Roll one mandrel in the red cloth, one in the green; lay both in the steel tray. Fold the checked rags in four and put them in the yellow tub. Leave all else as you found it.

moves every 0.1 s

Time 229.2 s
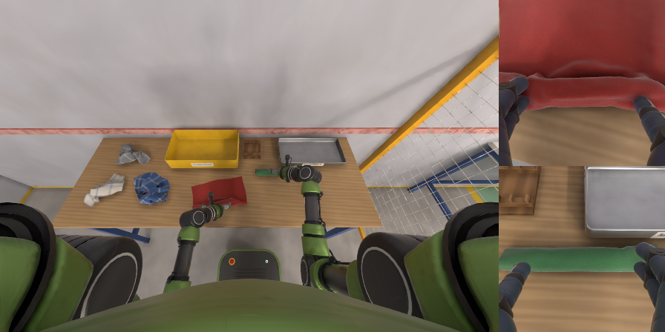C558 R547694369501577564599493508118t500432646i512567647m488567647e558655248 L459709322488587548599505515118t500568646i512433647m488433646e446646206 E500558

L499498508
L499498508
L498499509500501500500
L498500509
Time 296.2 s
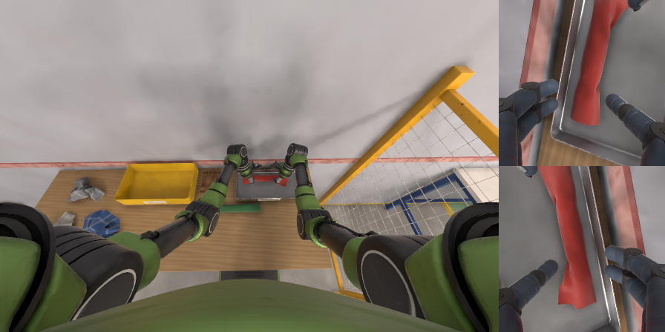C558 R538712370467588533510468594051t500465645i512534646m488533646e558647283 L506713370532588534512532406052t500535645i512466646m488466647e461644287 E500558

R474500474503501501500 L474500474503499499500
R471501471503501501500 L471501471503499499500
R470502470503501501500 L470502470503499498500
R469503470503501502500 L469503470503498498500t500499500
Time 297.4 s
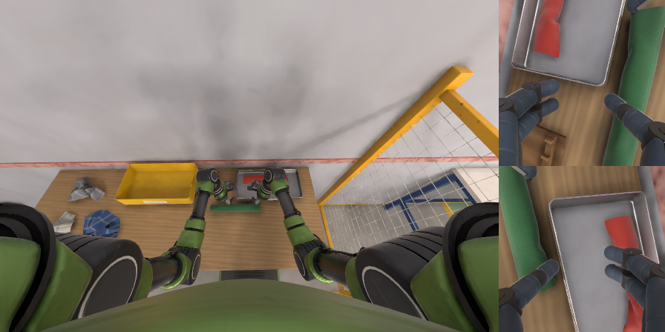C558 R508718342465587534512468594050t500465645i512533646m488533646e554654258 L476718342535587535515532406050t500534645i512467646m488467647e448655253 E500558

R472514471495498500500 L472514472495502500500
R472514472495498500500 L472515472495502500500
R474515474495498500500 L474515474496502501500
R477514477496498500500 L476514476496502501500
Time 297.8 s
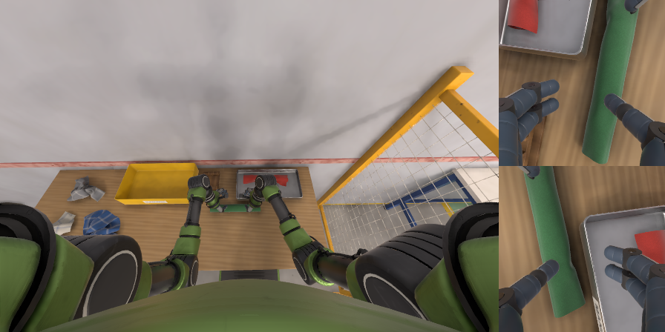C558 R498723333464589528509473596050t500465645i512533646m488533646e554654256 L467723332536588530512527405050t500534645i512467646m488467647e447655248 E500558

R482512481497498500500 L481512481
R486509485 L486509485497501500500
R492505491498499501500 L492506491
R497502495499500501500
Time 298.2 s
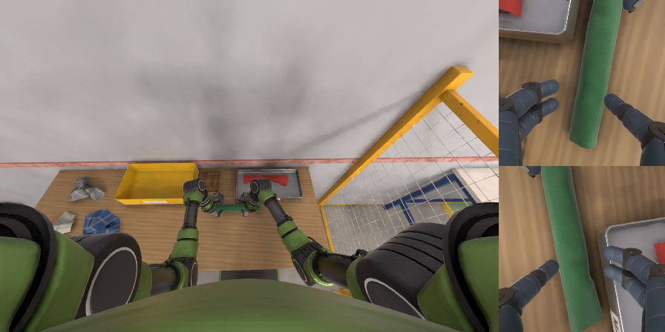C558 R494726328464590525508476597050t500465645i512533646m488533646e553654256 L462726328537589526511524404050t500534645i512467646m488467647e447655246 E500558

hold
hold
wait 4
L500499500
hold
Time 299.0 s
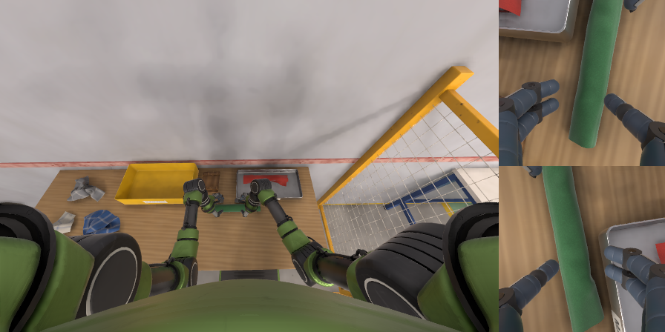C558 R493726328463590525508476597050t500465645i512533646m488533646e553654255 L462726328536589526511524404050t500534645i512467646m488467647e447655246 E500558

hold
hold
R501501499 L502501498
R502503497499500499500t500505499i500497500m500497500 L503503497499500501500t500498500i500503500m500503500
R503507496498499499500t500503500i500498500 L504507495498501501500t500495499m500504499
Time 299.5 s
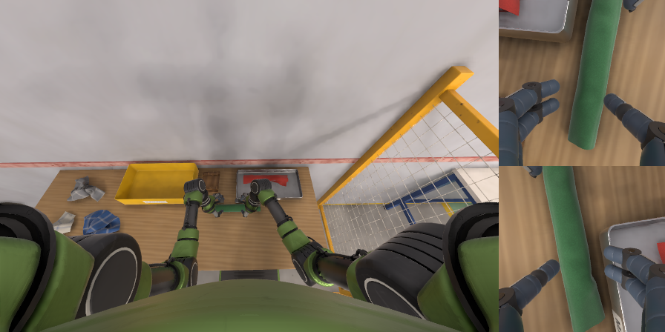C558 R494727328464590525508477597047t500468645i512532646m488532646e553654255 L463727328536590526511523403048t500533645i512468646m488468647e447655246 E500558

R503509495497499499500t500506499i500495499m500495499 L504509495497501502500t500498500m500503500
R503511497497499499500t500500501i500499500m500498500 L503512496497501502500t500495499i500504499m500504499
R502513498497499498500t500505500i500496500m500496500 L502513498497501501500t500500501i500501500m500500501
R501514499497498498500t500499501i500501501m500501501 L501514499497501501500
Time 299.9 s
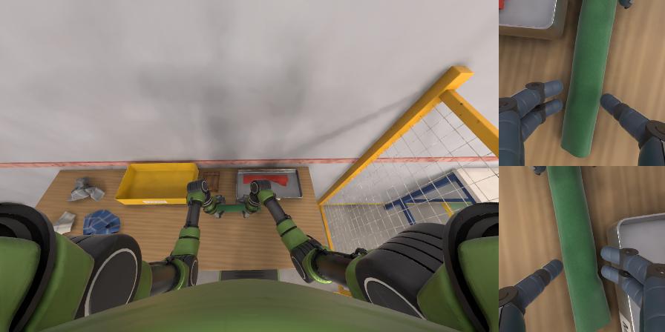C558 R495731327465591521506480598040t500471645i512529646m488528646e552654257 L463731327535591522509520402042t500530645i512471646m488471646e447655248 E500558

R500515499497498499500 L500514499496502501500
R500514499497499499500 L500514499t500501500
R500513499497499499500 L500514499497501501500
R501511499497499499500t500499500 L500511499498501501500
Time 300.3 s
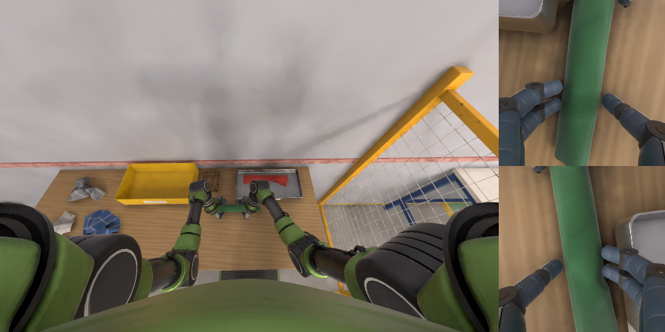C558 R495736327466593517504484599043t500470646i512530647m488530647e550653261 L463736326534592518507516402044t500531646i512470646m488470647e447655251 E500558

R500508499 L501508500498501501500
R501505499 L501504499
R501502499
hold
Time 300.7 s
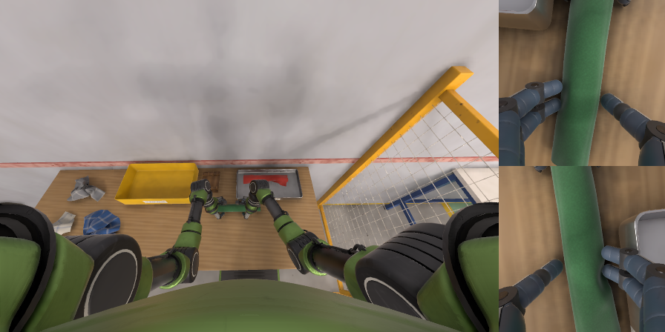C558 R495738327466593515504485599043t500470645i512530647m488530647e549653263 L463738327534593516507515401043t500530645i512470646m488470647e447655254 E500558

hold
R501502499500500500500t500504500i500496500m500496500 Lt500497500i500504500m500505499
Ri500495500m500495500 Lt500496500i500505500m500506499
Rt500505500i500495500m500495500
Rt500505500i500495500m500495500 L500501500t500496500i500505500m500505500
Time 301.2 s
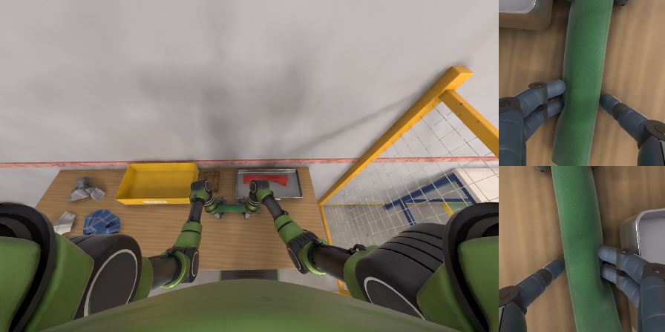C558 R495738327466593514504486599037t500472645i512526647m488527647e549653264 L463738327534593516507514401037t500528645i512474646m488474646e447655254 E500558

R500501500i500495500m500495500 Lt500496500i500505500m500504500
R500501500t500504500i500495500m500495500 Lm500504500
Rt500504500i500495500m500495500 Lt500496500i500505500m500505500
Rt500504500i500495500m500495500 Lt500496500i500505500
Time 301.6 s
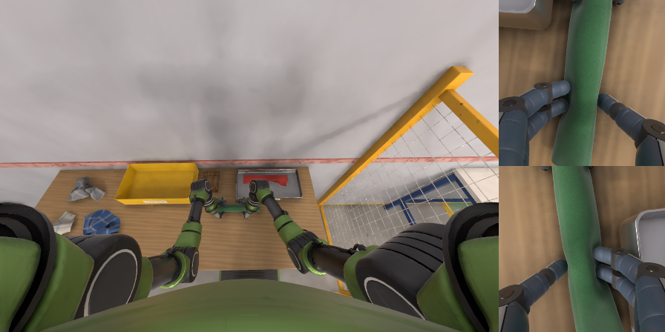C558 R495738327466593515504486599028t500476645i512521647m488522647e549653263 L463738327534593516507514401030t500525645i512479646m488477646e447655254 E500558

Rt500504500i500495500m500494500 Lm500505500
Rt500505500i500495500m500494500 Lt500496500i500505500m500505500
Rt500502500i500494499m500493499 Li500505500m500505500
Rt500501500i500493499m500492499 Lt500501500i500506500m500506500
Ri500493499m500497499 Li500507499m500507499
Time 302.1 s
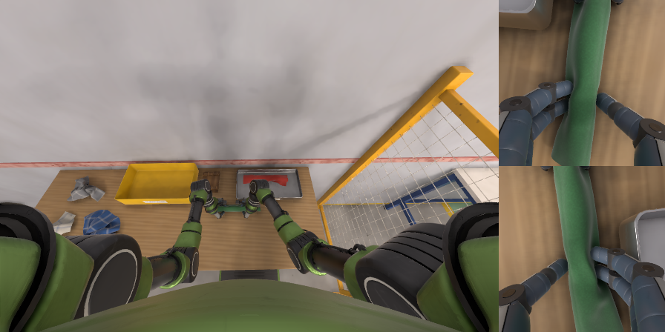C558 R495738327466593515504486599025t500476646i512518647m488519648e549653264 L463738327534593516507515401025t500524646i512482648m488481648e447655254 E500558

Ri500493499m500497499 Li500507499m500507499
Rt500508497i500493497m500492497 Li500507499m500508499
Rt500520492i500484493m500483493 Lt500499500i500502499
Rt500531486i500476489m500475489 Lt500499500i500503499m500503499
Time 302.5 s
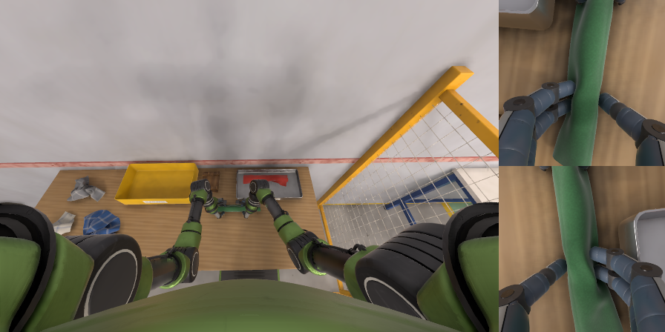C558 R495738327466593515504486599024t500476645i512517647m488518647e549653263 L463738327534593516507515401025t500526646i512485648m488484648e447655254 E500558

Rt500533484i500474488m500473488 Lt500487496i500512495m500512495
Lt500476490i500521491m500521490
Lt500468485i500527487m500527486
Lm500527487
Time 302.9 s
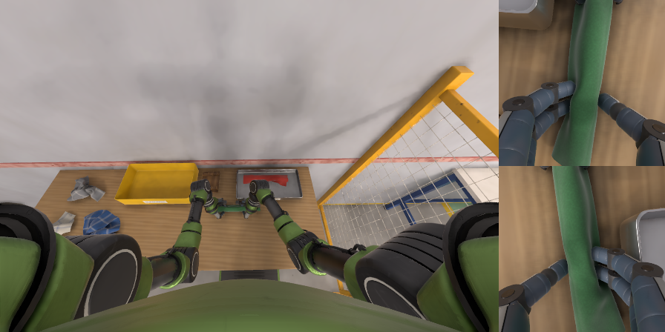C558 R495738327466593515504486599022t500479644i512517647m488518648e549653263 L463738327534593516507515401024t500525644i512485647m488485647e447655254 E500558

Rt500528487i500475488m500474488
Rt500529486i500474488
Rt500530485i500473487m500472487
hold
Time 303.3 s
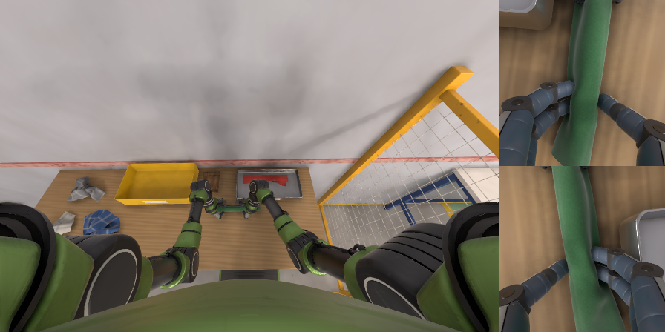C558 R495738327466593515504486599022t500479644i512517647m488519648e549653263 L463738327534593516507515401023t500524644i512484647m488485648e447655254 E500558

Rt500525489i500477490m500476490
Rm500477490
Rt500522492i500480492m500479492 Lt500472489i500526489m500524488
Rt500525489i500477490m500476490 Lt500471488i500527488m500524488
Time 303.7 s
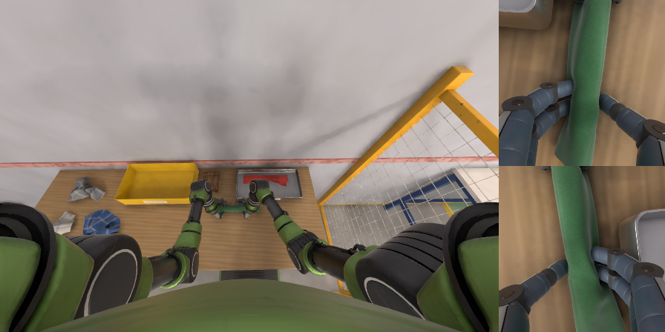C558 R495738327466593515504485599023t500478644i512518647m488519648e549653263 L463738326534593516507515401022t500524644i512484647m488486647e447655253 E500558

Rt500528487i500475489m500474488 Lt500470487i500528487m500525488
R501500499t500531485i500473488m500472487 L501498500
R501498499 L500497500
R501496499 L500495499501500500500
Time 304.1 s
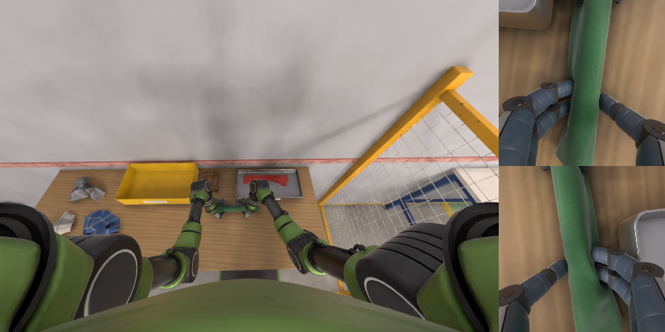C558 R495738327466593515504485599023t500478644i512517647m488519648e550653263 L463738326534593516507515401022t500524644i512484647m488487647e447655253 E500558

R500495498 L500493499
R500493498501500500500 L500492498
R500492499 L500492499501499500500
R501493499502500500500 L501493499
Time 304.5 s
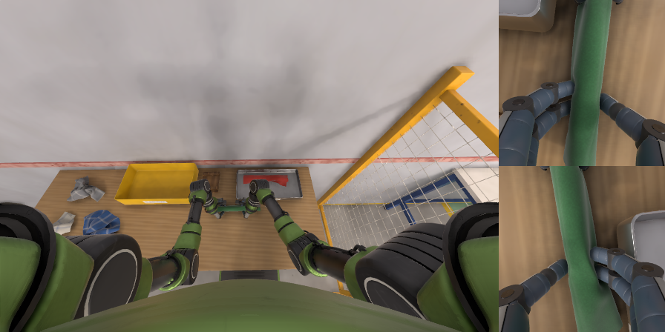C558 R495736327466593515504485599023t500478645i512517647m488519648e550653262 L463736326534593517507515401021t500524644i512485647m488488647e447655252 E500558

R501494499 L501494499m500523488
R501495499 L500495499
L500496499
hold
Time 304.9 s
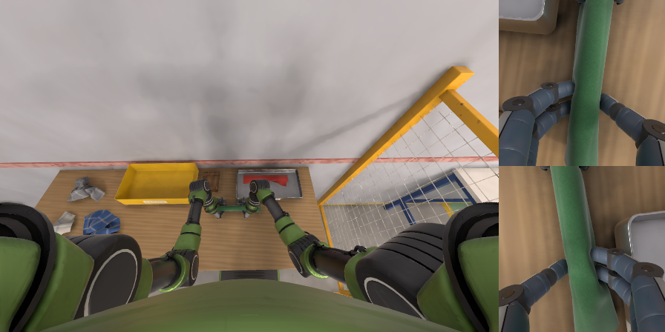C558 R495735327466592516504484599022t500478644i512517647m488519648e550653261 L463735326534592518508516402021t500524644i512485647m488488647e447655251 E500558

hold
R500498499
hold
hold
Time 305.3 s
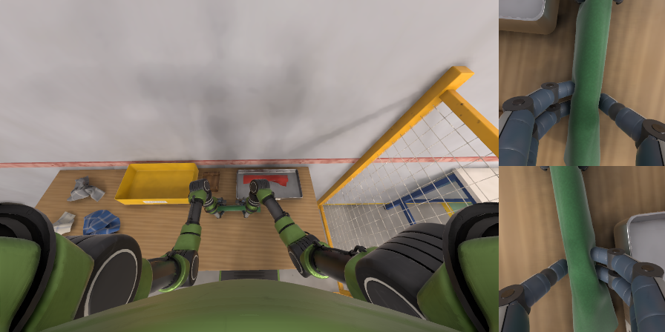C558 R495734327466592517504484599022t500478644i512517647m488519648e551653261 L463735326534592518508516402020t500524644i512485647m488488646e447655251 E500558

hold
hold
hold
hold
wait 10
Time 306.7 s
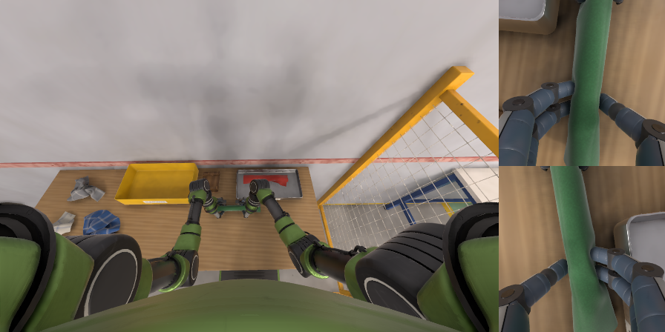C558 R495734327466592517504484599022t500478644i512517647m488519648e551653261 L463734326534592518508516402020t500524644i512485647m488488646e447655251 E500558

hold
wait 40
R501493499502501499500 L500493499502500500500
R501487499503502499500 L501486499504499500500
R502478498506502500500 L501477498506498500500
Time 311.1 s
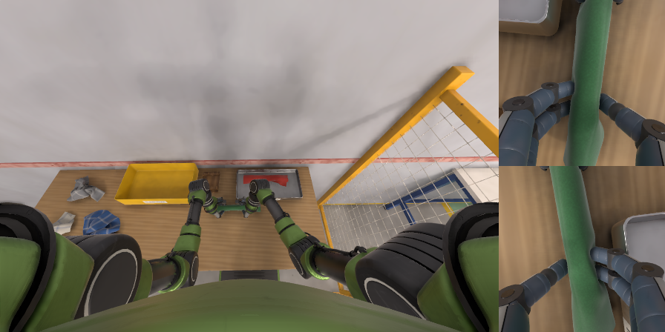C558 R495733327466592518505482598022t500478644i512517647m488518648e551654259 L463733326534592520508518402020t500523644i512485647m488488646e447655249 E500558

R502472498508503500500t500526489i500478491m500476490 L502472498508497501500
R504470499509503500500t500520493i500482493m500481492 L503470499509497501500t500474489i500525489m500521490
R505474500509504500500t500522491i500480492m500479491 L505474500510496500500t500471487i500527487m500523488
R508482503507503500500t500525490i500478491m500476490 L508482503507497500500
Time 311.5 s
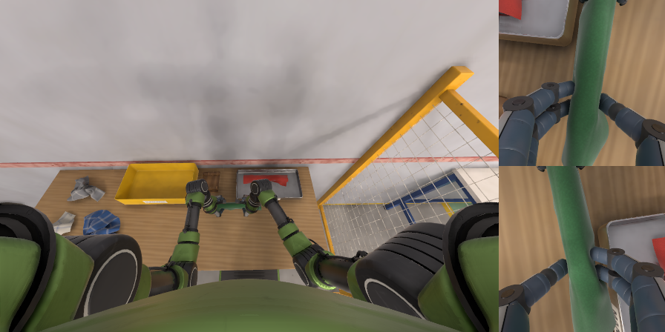C558 R496724327467590528508473596023t500478644i512517647m488519648e554655253 L464723327533590530511528405020t500523644i512485647m488488647e447655242 E500558

R511489506505502500500t500528487i500476489m500474488 L511489505504498500500
R516494509t500531485i500474488m500472487 L516494509502499500500
R521496512 L521496513
R527496515501501500500 L527496515
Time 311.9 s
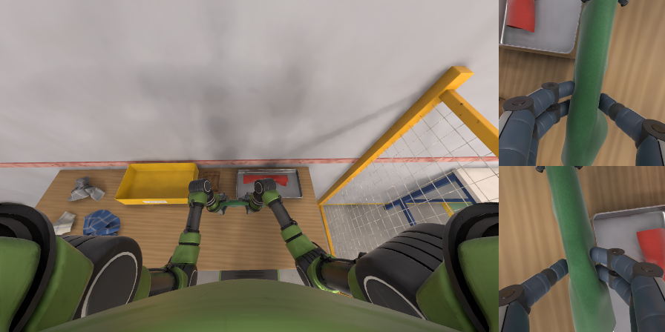C558 R500721330467589532509469595022t500479644i512517647m488519648e556655251 L469721330532589534512531406020t500523644i512485647m488487647e447655242 E500558

R530496518 L530496517501499500500
R533496519 L533496519
R534497520501501499500 L534497520
R535498521502502499500 L535497521501499499500
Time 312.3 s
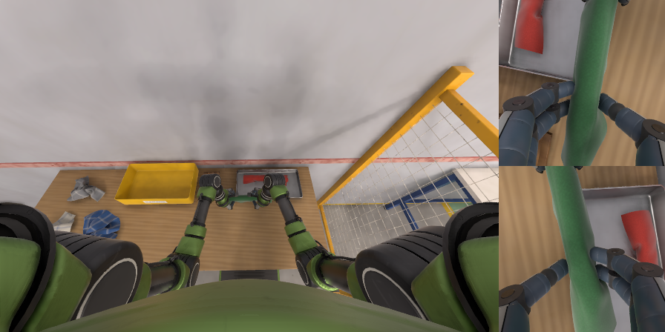C558 R511720337467588533509468594022t500479644i512517647m488519648e556655253 L480720337532588534513532406020t500523644i512485647m488487647e448655249 E500558

R535498522 L535498522
R533498522 L533498522502499500500
R531498521 L531498521
R528499520 L528499520500500500500
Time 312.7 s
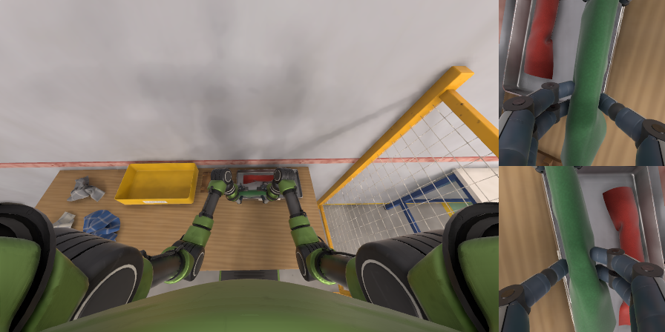C558 R523720345467588534510467594022t500479644i512517647m488519648e556654257 L492720345531588536513533407020t500523644i512485647m488487647e450654258 E500558

R526500520499501500500 L526500520
R524503520498500500500 L524503520498501499500
R524505521498500500500 L523505521
R523508522498500499500 L523508522498500500500
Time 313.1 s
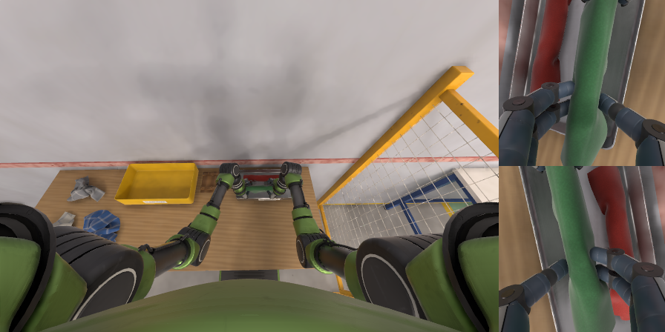C558 R531721352466588533510469594022t500479644i512517647m488519648e556653265 L500721352532588534512532406020t500523644i512485647m488487647e454652268 E500558

R522510522498500499500 L522509521497500500500
R520511520498500499500 L520510520
R518510518498500500500 L517510518498501500500
R515508514 L514508515
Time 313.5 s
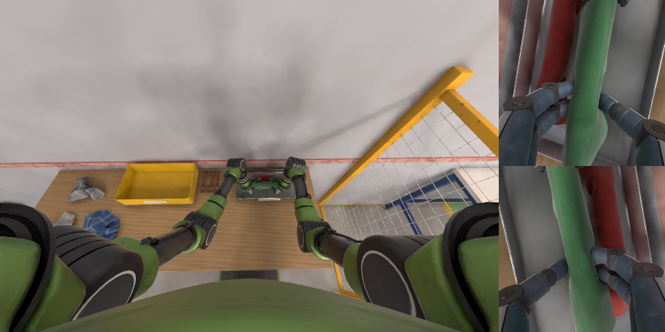C558 R539725360467589530509471595022t500479644i512517647m488519648e558650275 L507725359532589531511529405020t500523644i512485647m488487647e459647280 E500558

R511506511498500499500 L510506511499501500500
R506504506 L506504506499500500500
R502504502 L502504502499500500500
R500505499499500499500 L500505499498500500500
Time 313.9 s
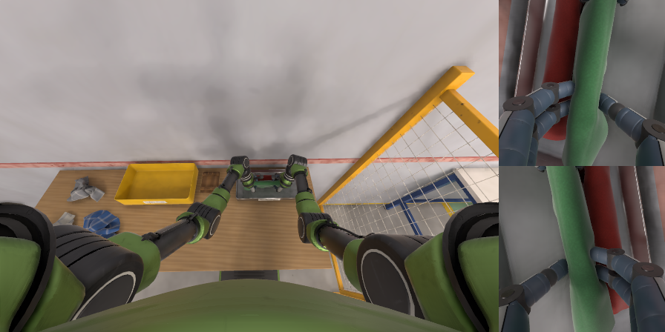C558 R541728363467590528509473596022t500479644i512517647m488519648e558648280 L510728363533590529511527404020t500523644i512485647m488487647e462644286 E500558

R499507497498500500500 L499507497498501500500
R499508497497499500500 L499508497497501500500
R500509497497499500500 L499509497497501500500
R500509496497499499500 L499509496497501500500
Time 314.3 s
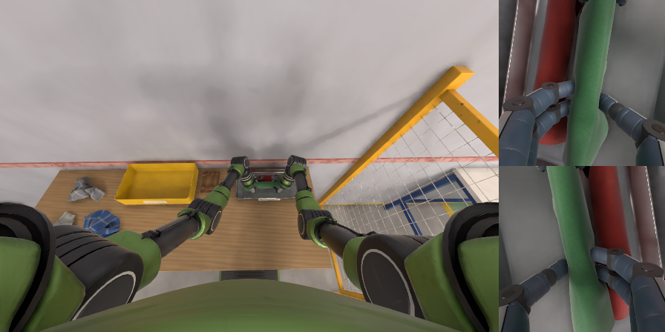C558 R542731362467591526508476597022t500479644i512517647m488519648e559647284 L510731362533591527510525404020t500523644i512485647m488487647e463642290 E500558

R500509495497499499500 L499509495497501500500
R500508494497499499500 L499508493497502500500
R500508493 L499508492
R500507491498499500500 L499507491498502500500
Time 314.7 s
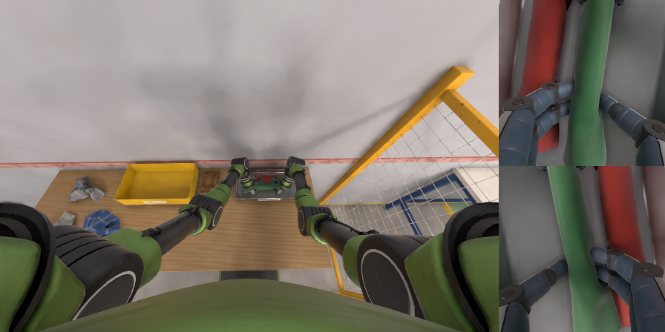C558 R542735361467592522507479598022t500479644i512517647m488519648e559646286 L510735360534591522509521403020t500523644i512485647m488488646e464640292 E500558

R500506491498499500500 L499506491498501500500
R500504492498499500500m500472487 L499504492498501500500
R500503494498499499500 L499503493498501501500
hold
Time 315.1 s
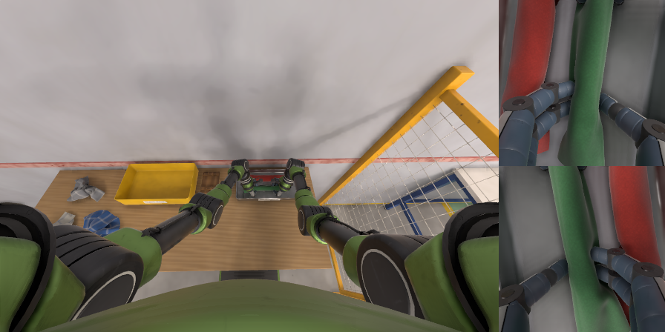C558 R542737359466592520506481598022t500479644i512517647m488519648e559646286 L510737359534592520508519402020t500523644i512485647m488488646e464640293 E500558

hold
hold
hold
hold
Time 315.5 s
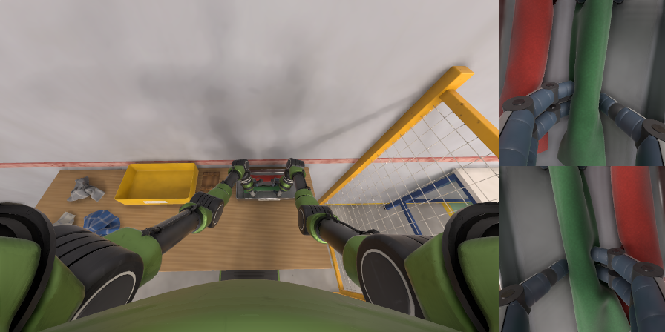C558 R542737358467592519506482598022t500479644i512517647m488519648e559645287 L511737358534592519508518402020t500523644i512485647m488488646e465639294 E500558

hold
hold
hold
Rt500530486
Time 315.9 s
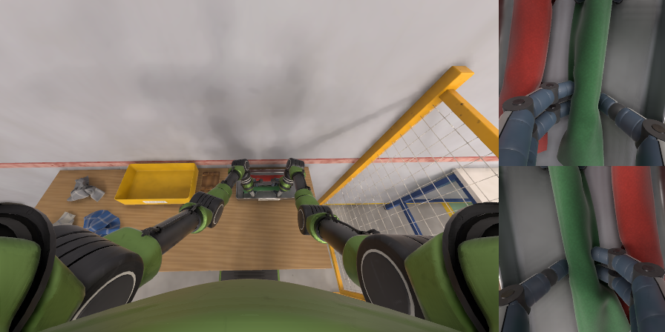C558 R542737358467592519506482598022t500479644i512518647m488519648e559645287 L511737358534592519507518402020t500523644i512485647m488488646e465639294 E500558

hold
hold
hold
hold
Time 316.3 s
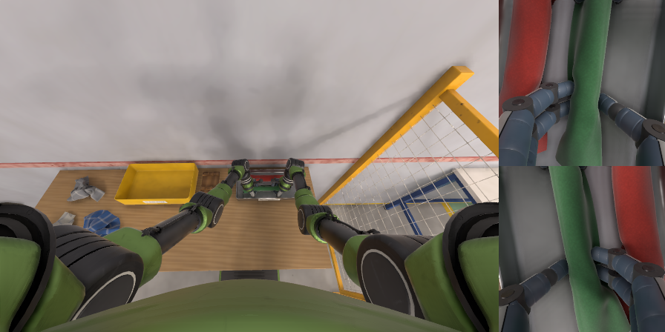C558 R542737358467592518506482598022t500479644i512518647m488519648e559645287 L511737358534592519507518402020t500523644i512484647m488487647e465639294 E500558

hold
hold
hold
hold
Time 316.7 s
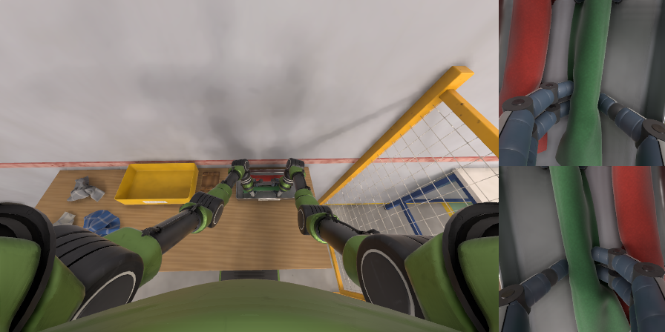C558 R542737358467592519506482598022t500479644i512518647m488519648e559645287 L511737358534592519507518402020t500522643i512484647m488487647e465639294 E500558

R500500498
hold
hold
hold
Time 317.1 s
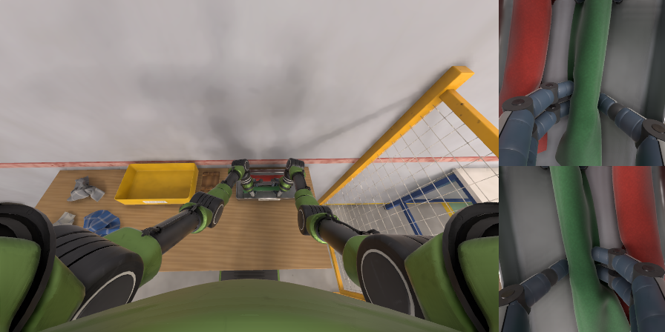C558 R542737358467592519506482598022t500479644i512518647m488519648e559645287 L511737358534592519507518402020t500522643i512484647m488487647e465639294 E500558

hold
hold
R500499499500500500500t500529486 L499499499t500473488i500527488m500523489
R500498499t500521492i500482493m500481492 L499498500t500480493i500518492m500514493
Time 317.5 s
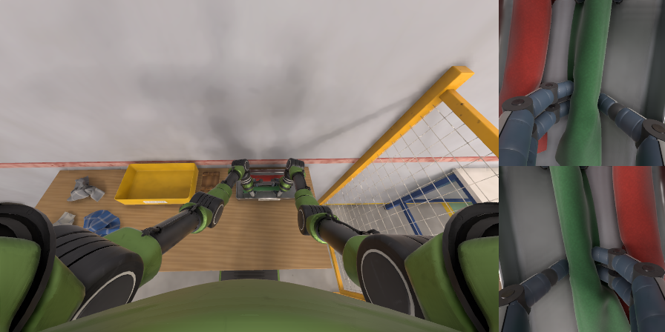C558 R542737358467592518506482598022t500479644i512518647m488519648e559645287 L511737358534592519507518402020t500523643i512484647m488487647e465639294 E500558

Rt500505499i500497498m500496497 L499497500t500494499i500502497m500499498
R499497500t500497501i500505499m500504498 Lt500501502i500493499m500490500
R499496500t500489501i500513499m500512498 L499496500t500509502i500485500m500483500
R499495500t500488501i500514500m500513499 L499495499t500511502i500485500m500483500
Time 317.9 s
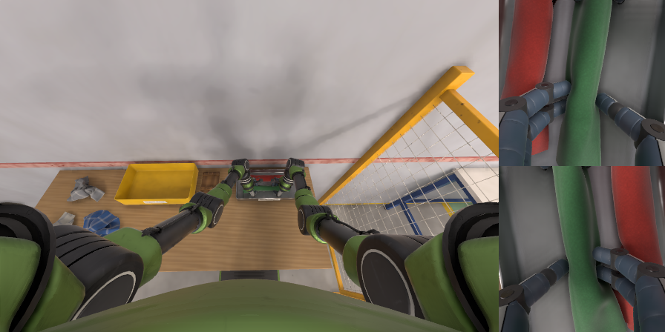C558 R542736358467592518506483598030t500476645i512522646m488523646e559645286 L510736358533592519507518402030t500525645i512478646m488478647e465639293 E500558

R500496499t500491501i500509500m500509500 L499495499i500491500m500490500
R500496499501500500500t500497500 L500496499t500503500i500497500m500497500
R500493499502500500500m500500501 L500493499502499499500
R499487499504501500500t500499500i500501500m500501500 L500487499504499499500t500501500i500499500m500499500
